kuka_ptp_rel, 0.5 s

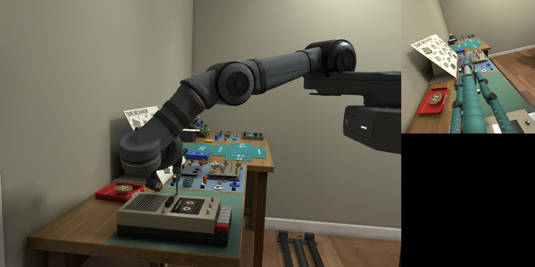R joints 12 -46 95 39 -114 140 57, 601 -67 193, -2 -99 -11, -86 -4 51, 40. Torso joints 847. Base. Camera 399 845 350, 14 -98 -13, -99 -15 3

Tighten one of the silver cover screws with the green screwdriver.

PTP_REL {A1 23.42, A2 -24.18, A3 -11.36, A4 -3.90, A5 22.63, A6 -13.34, A7 0.93}
GRIP(14.3)
